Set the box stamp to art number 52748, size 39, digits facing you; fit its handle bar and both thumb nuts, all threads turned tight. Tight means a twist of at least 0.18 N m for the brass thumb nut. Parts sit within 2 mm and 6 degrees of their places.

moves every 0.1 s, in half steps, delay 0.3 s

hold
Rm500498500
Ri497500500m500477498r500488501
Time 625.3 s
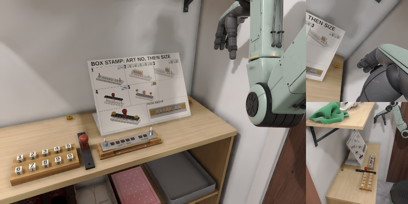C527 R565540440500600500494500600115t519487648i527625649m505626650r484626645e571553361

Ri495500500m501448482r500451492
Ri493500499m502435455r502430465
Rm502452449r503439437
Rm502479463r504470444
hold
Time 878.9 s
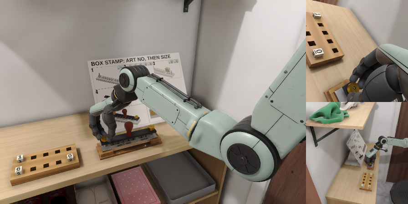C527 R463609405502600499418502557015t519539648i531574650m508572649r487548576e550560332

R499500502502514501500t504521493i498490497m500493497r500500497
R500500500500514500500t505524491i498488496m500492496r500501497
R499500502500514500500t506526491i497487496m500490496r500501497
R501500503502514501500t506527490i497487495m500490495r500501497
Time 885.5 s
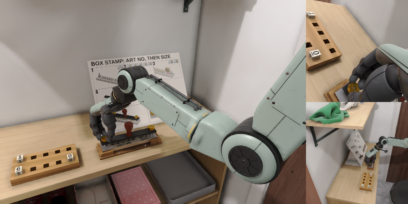C527 R463609405501600499424501565015t518538648i532573650m508571649r487549572e550561331

R501500503500514500500
R502500501502514501500
R502500501502514501500t508526491i496487496m499490496r499501498
R501500503500514500500
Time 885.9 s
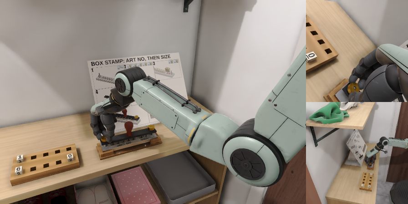C527 R463609405500600499432501573014t516539648i532573650m508572649r487550569e550561330

R501500503501514498500
R502500501501516498500t510525492m500491496r500501500
R502500501500516500500
R502500501500514500500t511524492
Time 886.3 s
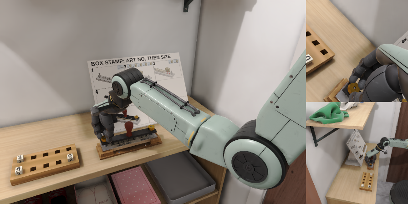C527 R463609405500600500438500579015t515539648i531573650m507572649r486551567e550561329

R502500501500514500500t511523492
R500500500500514500500m500492497
R500500500500514500500t511522493i497486495m500493497
R500500500500516500500
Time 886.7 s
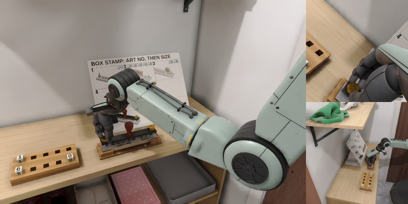C527 R463609405500600500448500586014t516539648i531574650m508570648r486552567e550561328

R500500500501516498500
R498500499501514498500
R500500500500514500500t512521493m499495498
R500500500500514500500
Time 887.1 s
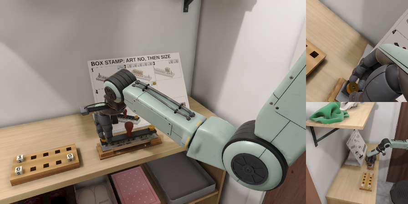C527 R463609405500600500458500591014t516539648i531574650m508570648r486552567e549561328

R500500500500514500500
R499500502500516500500t513522493
R501500503500516500500
R502500501500514500500
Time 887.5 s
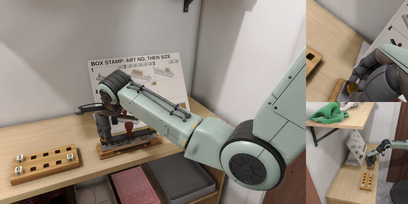C527 R463609405499600500465500594014t517539648i531574650m507570648r486552567e548561328

R502500501498514499500
R500500500498516499500
R500500500501514498500
R500500500501508498500
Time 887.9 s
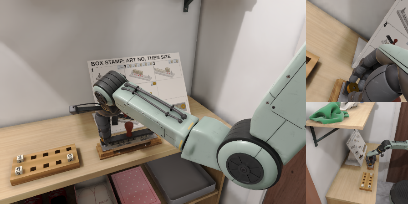C527 R463609405500600500477500597015t518539648i531574650m507570649r486552567e546560328

R499500502500504500500
hold
hold
R499500502498496499500t506512497i499492497m500498499
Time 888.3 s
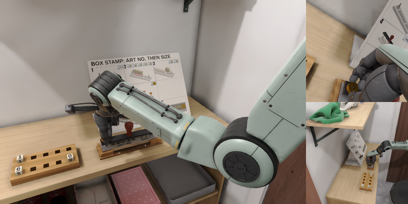C527 R463609405500600500482500598014t518539648i531574650m507569648r486552567e545560328

R496500502496492500500t499500500i500499500m500501500
R496498502497488501500t500499500i500501500
R497498501500482500500m500501500
R497498501500470500500t501500500i500501500m500501500
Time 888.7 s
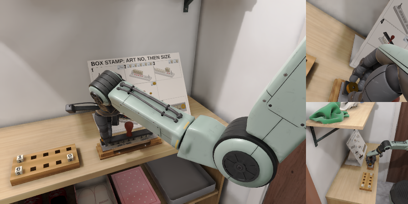C527 R463609405500600499479501598016t518538649i531575650m507570648r486552567e545560329

R497498501500456500500i500501500m500502500
R499498502500450500500t501496500i500505500m500506500r500500501
R499500502500450500500t502496500m500509501r500498505
R500500500500448500500t502496499m501508501r500499506
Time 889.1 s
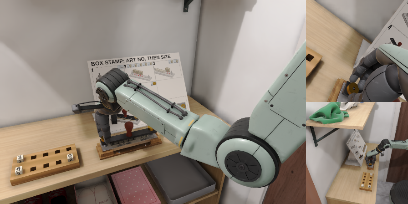C527 R463609405501600499453502588020t517535649i531576651m507572648r486552567e547560329

R501500498499450502500t502499500i500501500m501504501r500499506
R500500500499458502500t501500500r500499506
R502502501500470500500t500501500r500499505
R500500500500484500500r501498505
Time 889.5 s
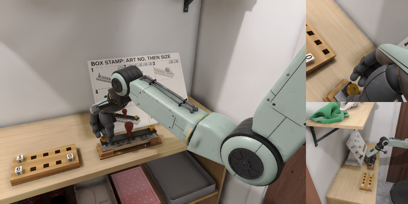C527 R462609405502600499426502567031t519531648i531581651m508580649r486551573e550561331

R500500500
hold
hold
Rt500501500i500496499m500499500
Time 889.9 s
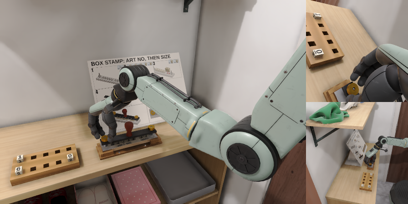C527 R462609405502600500417502555030t520532649i531581651m508580650r487548579e550560332

R501502498500502500500t500505500i500493499m500495500
Rt500508500m500492500
Rt500509500i500495500m500495500
Rt500499500i499496500m500495500
R499500502500502500500t500505498i499498499m500498499
Rt501516495i498493498m499493497r500500497
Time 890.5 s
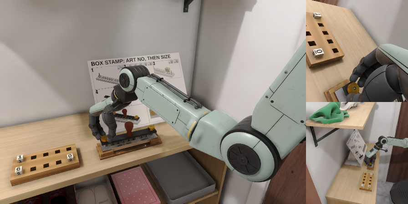C527 R463609405502600499417502556020t520536649i531575650m508575650r487548580e550560332

R500500500500502500500t503527491i498489496m499490495r500500496
R500500500500506500500t503530490i498488496m499488495
R499500502500512500500t504529489i498487495r500500496
R499498502500514500500
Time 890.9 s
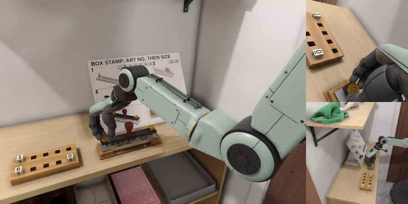C527 R463609405502600499418502557017t519537648i531573650m508572649r487548578e550560332

R499498502502514501500r500500497
R499500502501514503500t505528490r500501497
R502500501502514501500
R502500501500514500500r500501497
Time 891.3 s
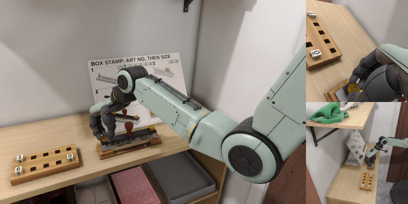C527 R463609405501600499424502565015t518539648i531573649m507572649r487548573e550561331

R501500503500514500500
R501500503500514500500t507527491r499501497
R501500503502514501500
R501500503502514501500
